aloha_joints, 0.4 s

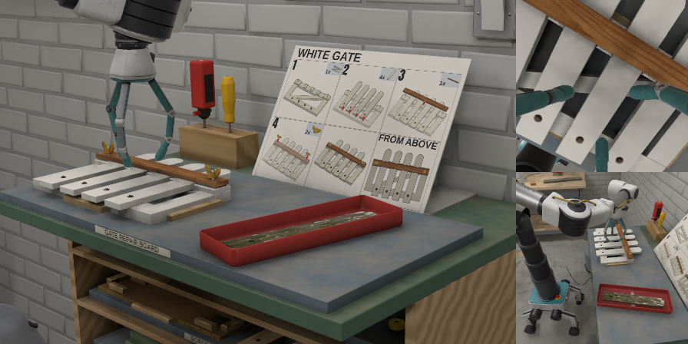R joints 70 18 -80 78 -109 89 -41, 527 37 99, -1 2 -100, 16 -99 -2, 70, tips 0 -42 200, 35 21 200, -36 21 199. Torso joints 493. Base. Camera -217 -1366 478, 57 78 -26, 80 -60 -3
[1.213, 0.310, -1.398, 1.364, -1.898, 1.545, -0.709, 0.40, 0.000, -0.042, 0.200, 0.035, 0.021, 0.200, -0.036, 0.021, 0.199, 0.493, 0.000, 0.000, 0.000]

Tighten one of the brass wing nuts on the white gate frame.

[1.260, 0.069, -1.401, 1.096, -1.908, 1.550, -0.733, 0.68, 0.000, -0.067, 0.200, 0.059, 0.034, 0.200, -0.059, 0.034, 0.199, 0.493, 0.000, 0.000, 0.000]
